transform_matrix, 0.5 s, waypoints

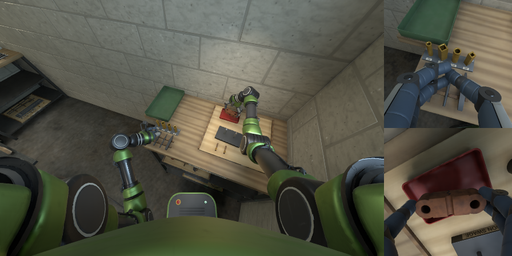R 731 -303 84, 4 -3 -100, -66 -75 0, 90, tips 0 -53 145, 12 51 147, -12 56 146. L 499 220 188, 74 -14 -66, -18 -98 0, 0, tips 0 5 145, 12 -4 146, -12 -4 146. Base. Head 0 58. Camera 104 -1 848, 53 0 -85, 0 -100 0
right matrix: 0.749 -0.661 0.043 0.731 -0.660 -0.751 -0.031 -0.303 0.053 -0.005 -0.999 0.084; gripper: 0.090; thumb: 0.000 -0.053 0.145; index: 0.012 0.051 0.147; middle: -0.012 0.056 0.146
left matrix: 0.652 -0.182 0.736 0.499 -0.121 -0.983 -0.136 0.220 0.748 -0.001 -0.663 0.188; gripper: 0.000; thumb: 0.000 0.005 0.145; index: 0.012 -0.004 0.146; middle: -0.012 -0.004 0.146
base: 0.000 0.000 0.000
head: 0.000 1.011

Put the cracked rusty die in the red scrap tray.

right matrix: 0.724 -0.689 0.033 0.733 -0.689 -0.725 -0.014 -0.306 0.033 -0.013 -0.999 0.064; gripper: 0.075; thumb: 0.000 -0.020 0.142; index: 0.012 0.027 0.145; middle: -0.012 0.024 0.144
left matrix: 0.652 -0.182 0.736 0.499 -0.121 -0.983 -0.136 0.220 0.749 0.000 -0.663 0.189; gripper: 0.001; thumb: 0.000 0.002 0.144; index: 0.012 -0.003 0.146; middle: -0.012 -0.003 0.146
